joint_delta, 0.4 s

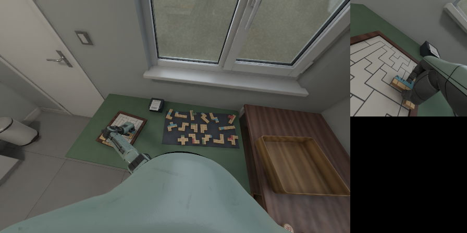R joints -57 27 57 -36 -73 77, 511 454 42, 0 0 -100, 97 -23 0, 11, tips 20 35 148, 21 75 150, 9 54 76, -14 52 67. Torso joints 705. Base. Camera 102 10 941, 57 7 -82, 13 -99 0

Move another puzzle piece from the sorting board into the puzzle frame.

R500501487498510507489t502520494i503480494m500500500r500500500 B500500500
